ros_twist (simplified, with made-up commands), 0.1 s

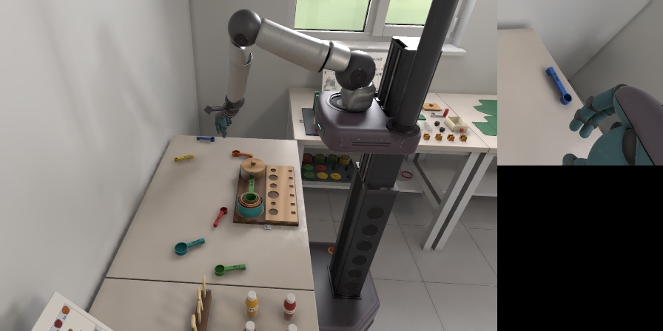R 504 -281 109, 1 -1 -100, 45 -89 1, 26, tips 15 27 124, 24 67 126, 6 67 126, -10 40 66, -22 39 60. Base. Camera 348 966 845, 2 -81 -59, -100 -4 2

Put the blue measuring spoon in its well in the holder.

twist: {linear: {x: 0.151, y: -0.163, z: -0.059}, angular: {x: 0.02, y: 0.01, z: -0.85}}
gripper: {position: 0.026}
thumb: {thumb_x: 0.000, thumb_y: 0.000, thumb_z: 0.000}
index: {index_x: 0.000, index_y: 0.000, index_z: 0.000}
middle: {middle_x: 0.000, middle_y: 0.000, middle_z: 0.000}
ring: {ring_x: 0.000, ring_y: 0.000, ring_z: 0.000}
little: {little_x: 0.000, little_y: 0.000, little_z: 0.000}
cmd_vel: {linear: {x: 0.000, y: 0.000}, angular: {z: 0.00}}
